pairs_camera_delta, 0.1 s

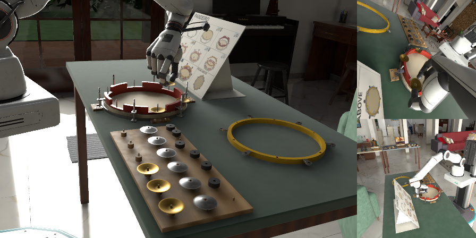R -37 -125 1301, -6 92 38, -36 34 -87, 22, tips 24 37 154, 24 97 156, 9 62 95, -14 58 85, -31 57 76. Base. Camera 426, 6 -92 -38

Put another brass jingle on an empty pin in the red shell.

position x=+0 y=+4 z=+2 rotation rx=+0.1 ry=-0.1 rz=+0.0 grip=-4 thumb thumb_x=+0 thumb_y=+3 thumb_z=-1 index index_x=+0 index_y=-3 index_z=-1 middle middle_x=+0 middle_y=+0 middle_z=+0 ring ring_x=+0 ring_y=+0 ring_z=+0 little little_x=+1 little_y=-1 little_z=+1 | base forward=+0 left=+0 turn_left=+0.0
